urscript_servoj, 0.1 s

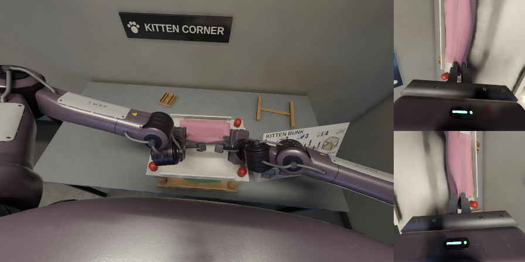R joints 42 58 -78 130 -22 -52 14, 431 -79 329, 61 30 -73, 76 2 64, 7. L joints 83 37 -113 128 -59 -61 79, 424 87 327, 64 -8 -76, -77 -2 -64, 8. Torso joints 947. Base. Camera 124 6 883, 52 5 -85, 10 -100 0
servoj([0.7351, 1.0198, -1.3683, 2.2680, -0.3890, -0.9159, 0.2511]) # right
rq_move(238) # right
servoj([1.4404, 0.6484, -1.9653, 2.2268, -1.0361, -1.0583, 1.3863]) # left
rq_move(237) # left
set_torso([0.947])
set_base([0.000, 0.000, 0.0000])

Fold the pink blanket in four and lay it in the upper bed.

servoj([0.7156, 1.0299, -1.4175, 2.2774, -0.2750, -0.9364, 0.1603]) # right
rq_move(245) # right
servoj([1.4257, 0.6554, -1.9972, 2.2418, -0.9856, -1.1026, 1.3635]) # left
rq_move(245) # left
set_base([0.000, 0.000, 0.0001])
